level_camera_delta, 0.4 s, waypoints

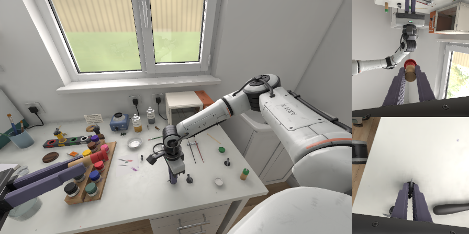R -13 563 331, 1 100 0, -42 1 91, 10. L -230 267 191, 82 0 58, -57 19 80, 22. Base. Head -35 34. Camera 582, 0 56 83, 100 0 0

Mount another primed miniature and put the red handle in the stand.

R499471500500501501490 L500500500486500490478 B500500500
